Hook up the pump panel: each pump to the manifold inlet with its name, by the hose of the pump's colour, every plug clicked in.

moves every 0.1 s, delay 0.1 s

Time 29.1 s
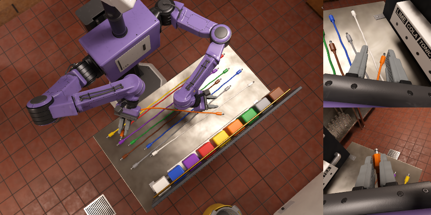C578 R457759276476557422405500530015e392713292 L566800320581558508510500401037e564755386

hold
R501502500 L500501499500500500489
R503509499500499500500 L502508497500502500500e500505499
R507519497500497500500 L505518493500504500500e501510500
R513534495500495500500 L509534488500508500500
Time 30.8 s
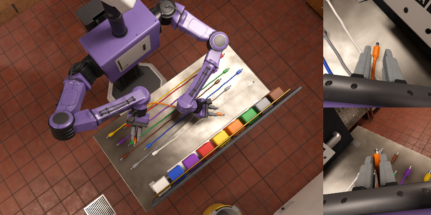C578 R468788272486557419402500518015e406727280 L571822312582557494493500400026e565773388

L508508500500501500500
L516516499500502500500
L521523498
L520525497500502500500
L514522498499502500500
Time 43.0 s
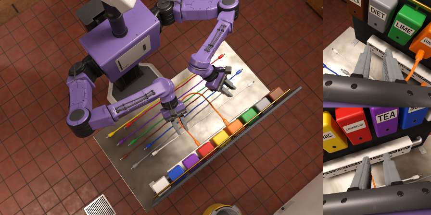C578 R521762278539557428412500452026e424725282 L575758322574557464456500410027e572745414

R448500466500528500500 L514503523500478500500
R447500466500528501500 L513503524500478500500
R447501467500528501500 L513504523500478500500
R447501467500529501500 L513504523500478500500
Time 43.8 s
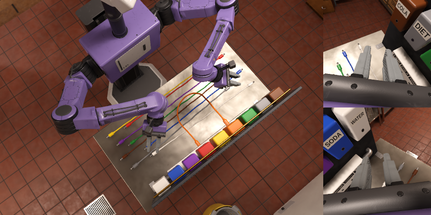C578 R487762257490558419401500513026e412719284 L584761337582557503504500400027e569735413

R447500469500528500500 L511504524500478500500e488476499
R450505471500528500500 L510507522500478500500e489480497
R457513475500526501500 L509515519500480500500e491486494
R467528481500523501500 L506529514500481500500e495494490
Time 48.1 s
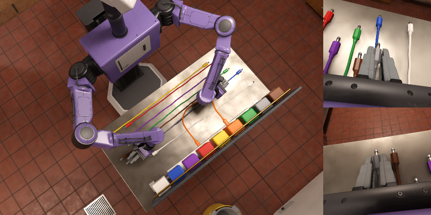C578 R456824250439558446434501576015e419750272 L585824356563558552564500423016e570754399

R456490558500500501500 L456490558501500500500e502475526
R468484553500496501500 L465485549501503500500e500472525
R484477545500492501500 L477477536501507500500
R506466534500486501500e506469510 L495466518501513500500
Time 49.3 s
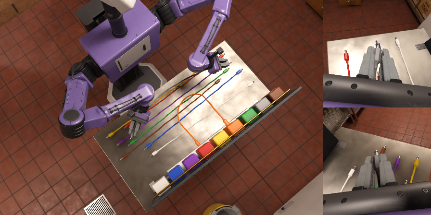C578 R465791280472558423406500534015e416724281 L581790369579558520524500403016e567731430

R555458517500475499500 L516456478500525499500
R561466516500476499500 L512464474500525499500
R567474516500477498500 L508471470500526499500
R570479516500477498500 L506476467500526500500
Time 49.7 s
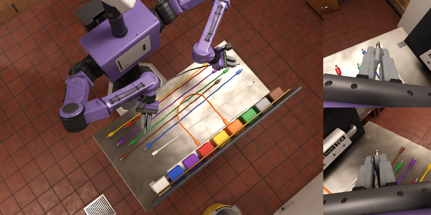C578 R480779284491558419401500511015e419719286 L586778364582558502502500400016e565732442

R572482516500478498500 L504478466499526500500
R573483517500478498500 L503479466499526500500
R573483517501478498500 L502479466499527500500
R573483518501477498500 L502479466499527500500
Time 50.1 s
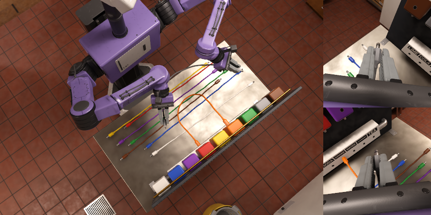C578 R502772290510558419401501488015e429719288 L587771353579558479474500403016e565736446

R573484518501477497500 L502479466499527500500
R573484518500478497500 L501479466499527500500
R573484518500478497500 L501479467500527500500
R572484518500478497500 L501480467500527500500
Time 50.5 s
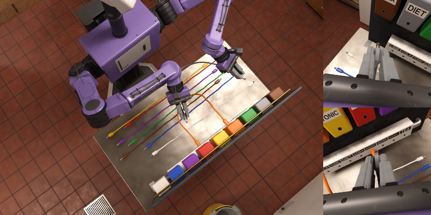C578 R527767296532558425407504463015e439722291 L588764342568557455445500416016e566739448

R570487517501478498500 L502482467500526500500
R561499512501482498500 L505490466499522500500
R551516506501486498500 L509500465499517501500
R536538497500491498500 L516514465
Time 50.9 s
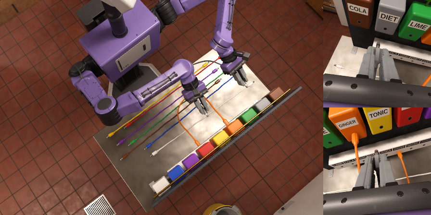C578 R545763301547558433416505445015e448727293 L589759333556558440427501432016e566740448

R524556491 L521524465
R516568486 L522526468500502500500
R513574485 L519523473
R511574485 L513515482
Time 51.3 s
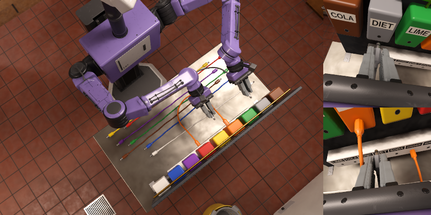C578 R556779299553557437421506439015e454737292 L595765321550558435421500439016e568739441

R511573486 L507509490
R511564485 L503504496
R511554485
R510538486
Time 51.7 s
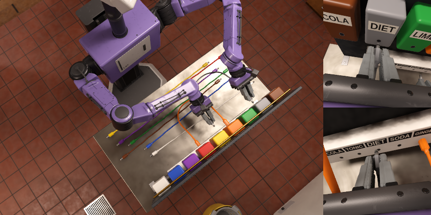C578 R560801294553557437421506439015e458749291 L598768318550557435421500439016e569739437

R508525488 L500500499
R505513492
hold
hold
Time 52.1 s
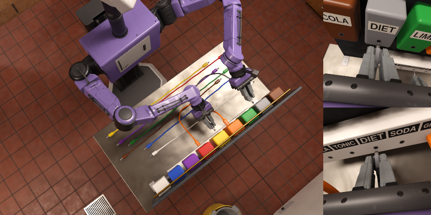C578 R562809291553557437421506439015e459756291 L598768317550557435421500439016e569739437

hold
hold
hold
R503500496 L503500496
R506500492500499500500 L505500493
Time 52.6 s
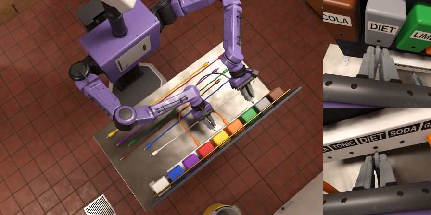C578 R562809290553557437421506439015e459756291 L598768317550557435421500439016e569739437

R509500489 L508500489
R510500487 L508500488
L507500491
L505500493
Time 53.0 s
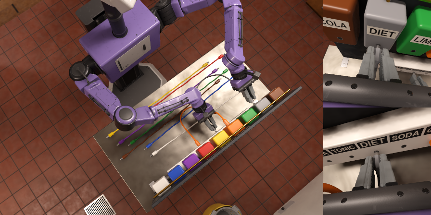C578 R564809288554557438422506438015e460757292 L600768315550558436421500439016e569738434

R505500493
hold
hold
hold
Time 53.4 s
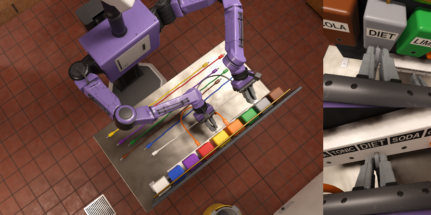C578 R565809287553558438422506438015e460757292 L600768315550558436421500439016e569738433

hold
R507501490 L508501491499500499500
R510503484 L512503485
R513504480499500499500 L515504482498500499500
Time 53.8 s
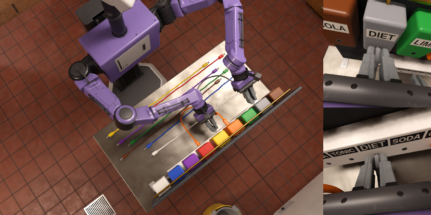C578 R565809287553558438422506438015e460758292 L600768314550558436421500439016e569738433

R514505477 L517505480
R514505478 L517505480
hold
R511505481 L514505483
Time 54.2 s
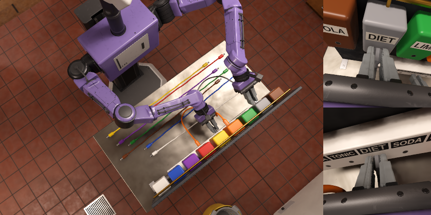C578 R566809286553558438422506438015e461759292 L601768313550558436421499439016e570738430

hold
hold
L514505483498500498500
hold
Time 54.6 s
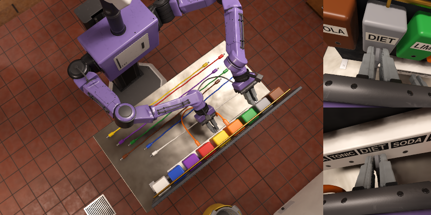C578 R566809286553558438422506438015e461759292 L601768313550558436421499438016e570737429

R511505481498500498500 L514505483
hold
R512505481 L515505484498500498500
R511505483 L513504485
R504503493499500499500 L506502494499500499500
R497501502 L498500503
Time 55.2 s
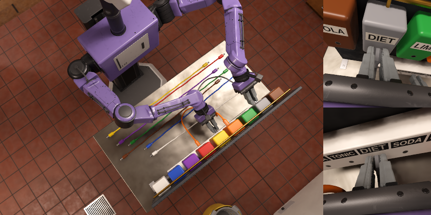C578 R566809286553558438422506438015e461759292 L601768313550558436421500438016e570737429

R496500504 L496500505
R495500504 L496500505
hold
R496500504 L497500504
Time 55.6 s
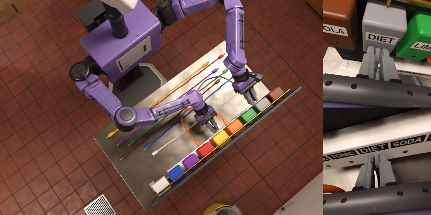C578 R566809286554557438422506438015e460757291 L601768313550558436421500438016e570738433

hold
hold
R498498502500500500500 L498498502500500500500 B500500500
R498498502
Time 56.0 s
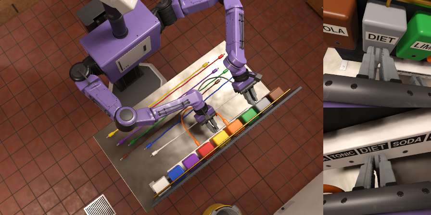C578 R566809286554556438422507438015e460757291 L601768313551557435421500439016e570738433

hold
hold
R499499501 L498499501
hold
hold
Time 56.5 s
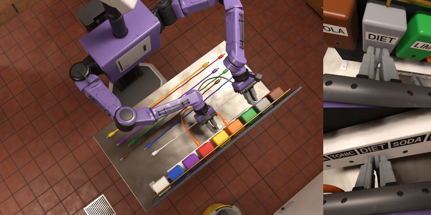C578 R566809286554556438422507438015e460758291 L601768313550557435421500439016e570738433

hold
L499499501
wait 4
R499499500500500500511 L499499500500500500511
hold
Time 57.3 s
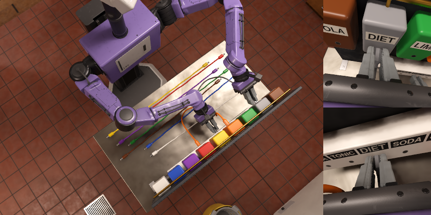C578 R566809286554556438422507438018e460758291 L601768313551557435421500439016e570738433

hold
R500500499 L500500500
R498498502 L498498503
R494494508501500501500 L493491510
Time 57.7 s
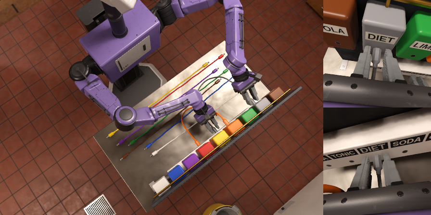C578 R566809286554556438422507438026e460758291 L601768313551557435421500439027e570738433

R489483514 L489485517501498500500
R486467519 L486480524500496500500
R484452521 L487482526500491500500
R484440520 L491490527500486500500
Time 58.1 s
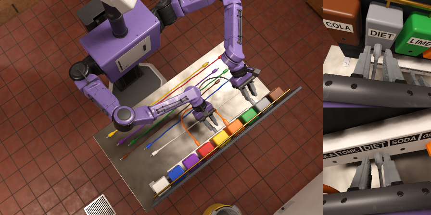C578 R563803290554557438422506438026e458754291 L598763318552557436423500437027e569737436

R484432520 L496499527500481500500
R485428519 L498505527500479500500
R485427519 L499506527500478500500
R483428518500501501500 L499507528500477500500
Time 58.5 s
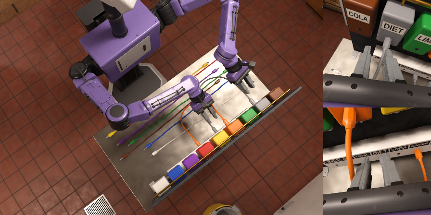C578 R558786295554557438422507438026e455742291 L596762326561557445434500425027e567736439

R477438513500505501500 L499507528501477500500
R467456504500510501500 L499508528501477500500
R456476494500516501500 L498508528500477500500
R446493486500521501500 L498508527500477500500
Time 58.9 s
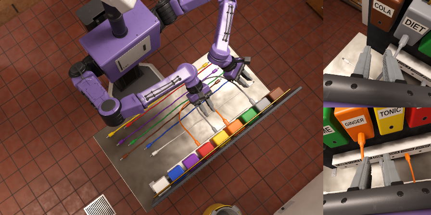C578 R550765300550557435419506442026e451731293 L596765335574557464456500410027e566733439

R439502480500525501500 L497508527500477500500
R436507478500527501500 L497508528501477500500
R435509478500528502500 L497508528501477500500
R434510478500528502500 L497508529500477500500
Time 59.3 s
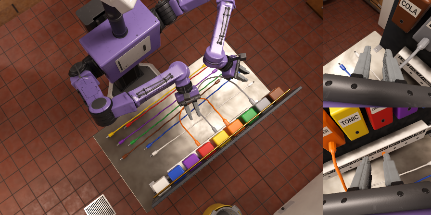C578 R532765294532558425407505464026e444724293 L595768344580557483479500402027e565729436

R434511478500528502500 L497508529500477500500
R434510478500528502500 L496508529500477500500
R434510479500528502500 L496508528501477500500
R433510480500528502500 L495507528501477500500
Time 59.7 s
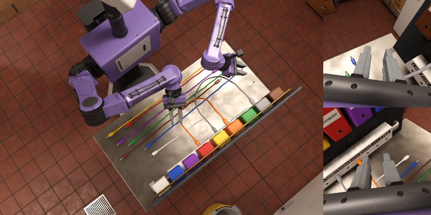C578 R512768287509558419400504492026e436719292 L594770353582557502503500400027e563725433

R433510480500528502500 L495507528500477500500
R433510481500529502500 L495507528500477500500
R434510481500528502500 L495508528500477500500
R434510482500528502500 L494508528500477500500
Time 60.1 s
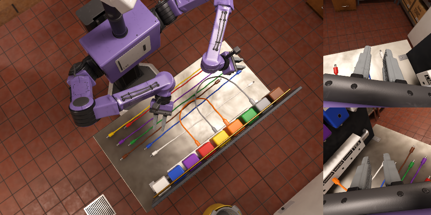C578 R495770282488558420401503517026e429716291 L593772360579557520524500403027e561722430

R434510482500528502500 L494508528500477500500
R435510482500528502500e470492500 L493508528501477500500
R440516485500527502500e476493502 L494513526501479500500
R451525488500524501500e486499498 L494524520500483500500
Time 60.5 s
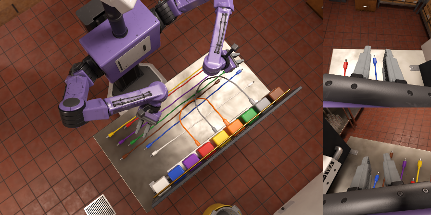C578 R475773276464558427410501545026e419714290 L591775369572557538547500412027e560719428

R465540493500521501500 L494539514500487500500
R482556497500517501500 L495556506
R494568500500514501500 L495568501
R502574502500512501500 L495574497
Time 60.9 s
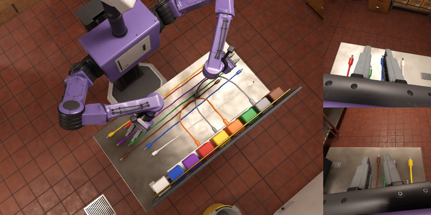C578 R462783273448558437423500564026e418716287 L589785374565557550561500421027e563722424

R504576504500512500500 L495576497
R504576505500511500500 L494577497
R503570505500510499500 L494572497
R503556504500508499500 L495561498
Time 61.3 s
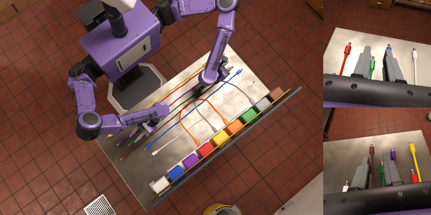C578 R463809274438557446434500575026e428731280 L588811373565557551562500421027e569734416

R502539503 L496545498
L497526499
hold
R500503501 L499504500
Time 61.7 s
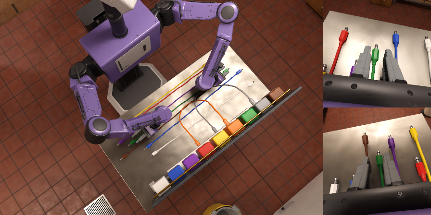C578 R464821275436557449438500579026e434743277 L587824373565557551562500421027e572745410

R500501500
hold
hold
R494508495 L504504503
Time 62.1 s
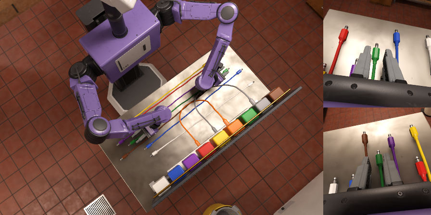C578 R464822275436557449438500579026e434744277 L587825373565557550562500421027e572745410

R488516491 L508507506
R484523489 L510512508
R484525490 L509515507
R488522494 L506516504
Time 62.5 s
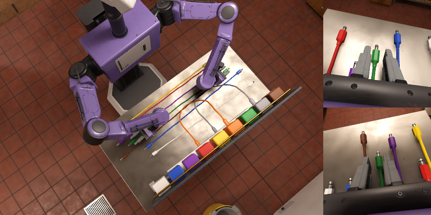C578 R461825273436558449438500579026e432746276 L588827374565557550562500421027e572746412

R492518498 L504515502
R496512501 L502510501
hold
hold
